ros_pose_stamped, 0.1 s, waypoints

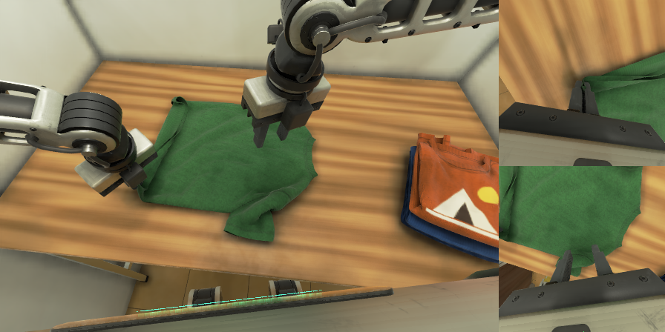R 367 -71 936, 9 11 -99, 33 -94 -8, 37. L 360 207 834, 16 18 -97, 70 -72 -2, 3. Base. Head -6 57. Camera 109 -7 1249, 54 -5 -84, -10 -99 0
right_pose: {position: {x: 0.3672, y: -0.0712, z: 0.9365}, orientation: {x: -0.984, y: -0.164, z: -0.054, w: 0.048}}
right_gripper: {position: 0.0370}
left_pose: {position: {x: 0.3596, y: 0.2065, z: 0.8341}, orientation: {x: -0.920, y: -0.373, z: -0.108, w: 0.056}}
left_gripper: {position: 0.0026}
base: {forward: 0.0000, left: 0.0000, turn_left: 0.000}
head: {pan: -0.101, tilt: 1.001}

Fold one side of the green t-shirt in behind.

right_pose: {position: {x: 0.3457, y: -0.0808, z: 0.9325}, orientation: {x: -0.973, y: -0.224, z: -0.031, w: 0.044}}
left_pose: {position: {x: 0.3596, y: 0.2065, z: 0.8341}, orientation: {x: -0.922, y: -0.368, z: -0.110, w: 0.051}}
left_gripper: {position: 0.0000}
base: {forward: 0.0000, left: -0.0001, turn_left: 0.000}
head: {pan: -0.119, tilt: 0.987}
